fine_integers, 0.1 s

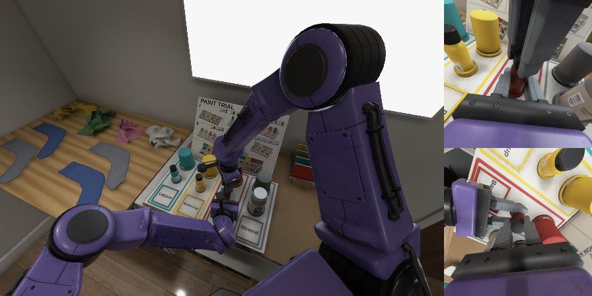R 438 -230 109, 0 0 -100, 99 -12 0, 27. L 439 -232 59, 75 -54 -37, -58 -81 0, 32. Base. Camera 122 -38 683, 63 -34 -70, -47 -88 0
43844,-23003,10941,-23440,-20879,-54,2664,43917,-23223,5896,22399,-7251,15134,3169,0,0,0

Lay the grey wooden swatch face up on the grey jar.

43796,-23068,10928,-23630,-20649,-37,1626,44022,-23214,5874,22495,-7100,15174,2246,-1,0,-1
